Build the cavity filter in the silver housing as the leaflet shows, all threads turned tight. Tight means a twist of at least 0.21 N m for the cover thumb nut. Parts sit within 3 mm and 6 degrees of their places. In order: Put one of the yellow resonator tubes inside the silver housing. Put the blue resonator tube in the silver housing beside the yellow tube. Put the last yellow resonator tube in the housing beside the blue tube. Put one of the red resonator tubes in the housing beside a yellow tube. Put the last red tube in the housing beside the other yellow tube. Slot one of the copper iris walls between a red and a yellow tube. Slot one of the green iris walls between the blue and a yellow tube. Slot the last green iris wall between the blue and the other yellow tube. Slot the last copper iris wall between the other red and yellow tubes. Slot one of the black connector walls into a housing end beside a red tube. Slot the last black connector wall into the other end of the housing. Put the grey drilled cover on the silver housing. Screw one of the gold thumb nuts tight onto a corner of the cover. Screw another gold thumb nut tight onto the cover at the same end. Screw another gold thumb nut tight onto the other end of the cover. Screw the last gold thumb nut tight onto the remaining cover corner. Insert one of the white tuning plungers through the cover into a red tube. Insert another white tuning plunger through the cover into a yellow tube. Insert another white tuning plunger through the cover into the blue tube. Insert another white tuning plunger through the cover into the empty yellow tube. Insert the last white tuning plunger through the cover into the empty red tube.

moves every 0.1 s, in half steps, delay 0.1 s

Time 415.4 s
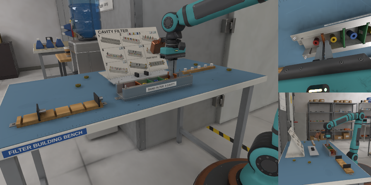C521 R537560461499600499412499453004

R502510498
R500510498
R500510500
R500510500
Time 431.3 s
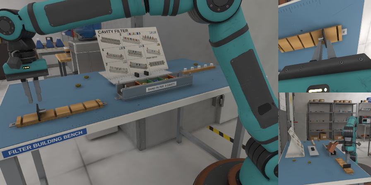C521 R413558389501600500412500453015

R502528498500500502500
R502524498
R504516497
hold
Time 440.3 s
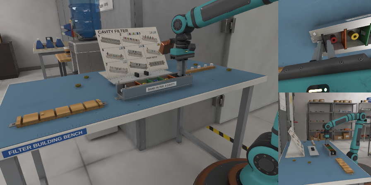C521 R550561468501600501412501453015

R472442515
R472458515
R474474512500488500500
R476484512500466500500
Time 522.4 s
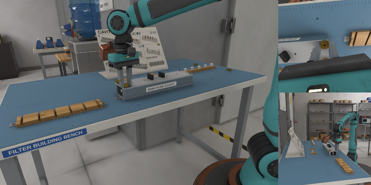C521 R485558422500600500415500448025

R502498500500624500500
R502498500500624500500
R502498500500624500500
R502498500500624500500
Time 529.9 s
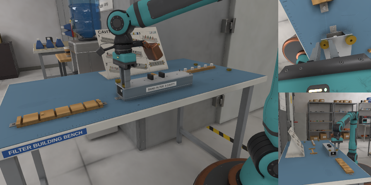C521 R485559423500600500450500587025

hold
hold
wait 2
R502494500
R502478500
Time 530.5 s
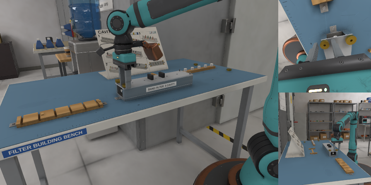C521 R485559422500600500451500587040

R507460505500498500500
R524444524500486500500
R545438552500470500500
R565452579500450500500
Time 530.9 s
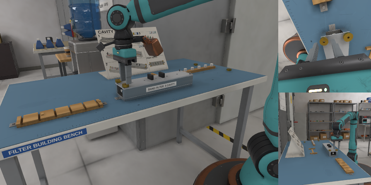C521 R486553424500600500449500586040

R576472595500434502500
R581492602500424500500
R584502604502422500500
R586508604502422500500
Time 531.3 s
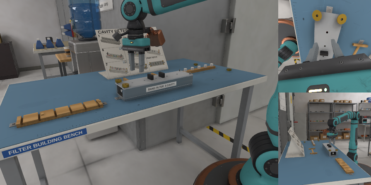C521 R498547440500600499421501561040

R586510604502422500500
R586510604502422500500
R584510604502422500500
R584510604502422502500
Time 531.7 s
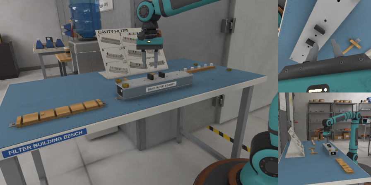C521 R513549459500600499401500517040

R584508606502420502500
R586508606502420500500
R586510606502422500500
R584510604502422500500
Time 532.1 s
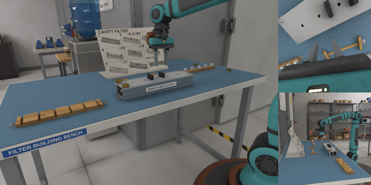C521 R528551478500600499405499467040

R584510604502422500500
R584508606502422500500
R584510606502422500500
R586510604502422500500
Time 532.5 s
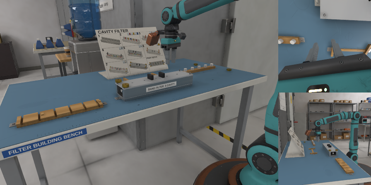C521 R542553497500600499432499427040

R584510604502422500500
R584508604502422500500
R584510604502422500500
R584508604502420500500
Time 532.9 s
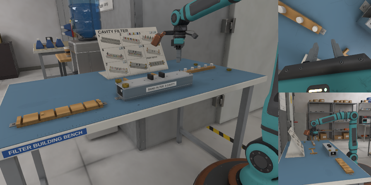C521 R557555516500600500475500403040

R584510604500420500500
R584508604500422498500
R584510604500422498500
R583508602502422498500
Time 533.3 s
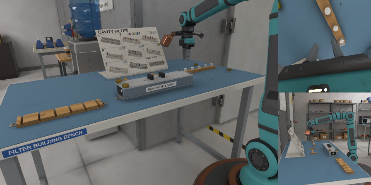C521 R572557535499600499524500403040

R581508602502422500500
R579510601502422500500
R576512595500422500500
R566518583502422498500
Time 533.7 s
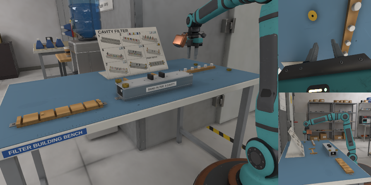C521 R587559554499600500567500426040

R551522565502424498500
R531524540502434498500
R515524518500450500500
R505516503500470500500
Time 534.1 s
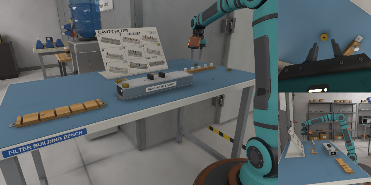C521 R597563567500600500594500465040

hold
hold
hold
hold
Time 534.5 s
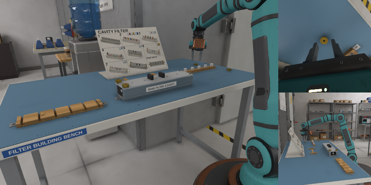C521 R598565568500600500598500478040

hold
hold
R498498498
hold
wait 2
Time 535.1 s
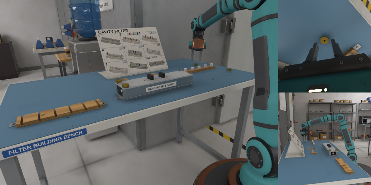C521 R597565568500600500597500478040

R500508498
R500518498
R500528500
R500530500
R500526498
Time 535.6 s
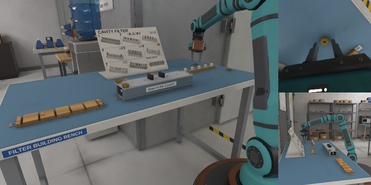C521 R597568568500600500597500478040

R500516498
R500506498
hold
hold
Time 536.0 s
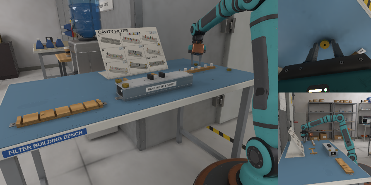C521 R597572568500600500597500478040

R500498498502500500460
hold
hold
hold
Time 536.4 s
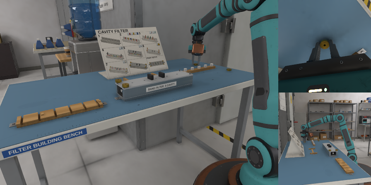C521 R597573568500600500597500478026

R499488496
R499472494
R490452475500498500500
R473438448500496500500
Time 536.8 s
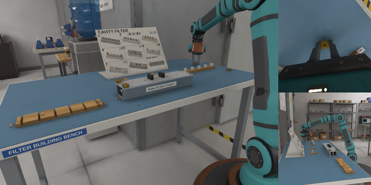C521 R597570567500600500597500478026

R456436418500492500500
R445448397500490500500
R441464386500488500500
R439476382498488500500
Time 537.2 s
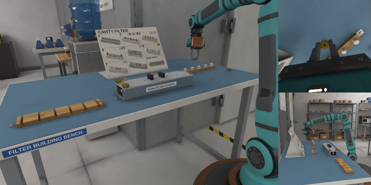C521 R589560553500600501598500482026

R438480380498488500500
R438482380498488500500
R438482380498488500500
R438482380500488500500
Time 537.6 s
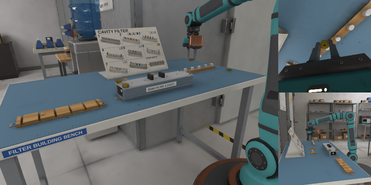C521 R578557532500600500599500490026

R438482380500488502500
R438482380498488502500
R438482380498488502500
R436482381498488500500
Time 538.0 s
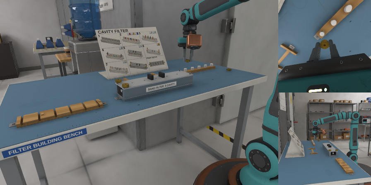C521 R567554510500600501600500497026

R439482382500488500500
R441484386498488500500
R447490397498488502500
R454500412498486502500
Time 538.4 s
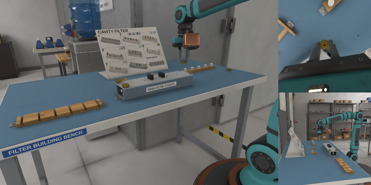C521 R556551489501600501600499505026

R466508437498488502500
R480518463498490500500
R491518483
R499510492500496500500
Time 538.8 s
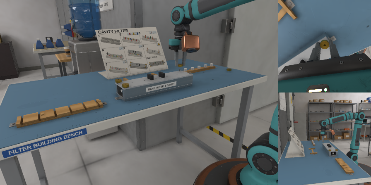C521 R550554479500600500599500512026

R501502496
hold
hold
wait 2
R502498500
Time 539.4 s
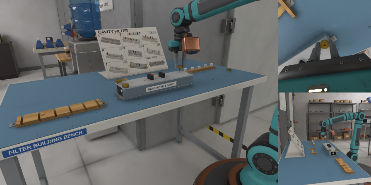C521 R550555478500600500599500513026

hold
R502498500
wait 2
R502500498
R502504498
R502506500
R500508500
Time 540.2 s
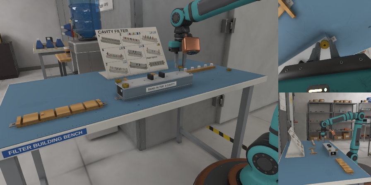C521 R550555478500600500599500513026

R500508500
R500510498
R502506498
hold
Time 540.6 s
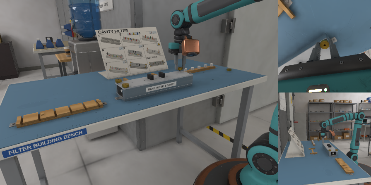C521 R550557479500600500599500513026

hold
R502500498500544500500
R502500498500588500500
R502500498500618500500
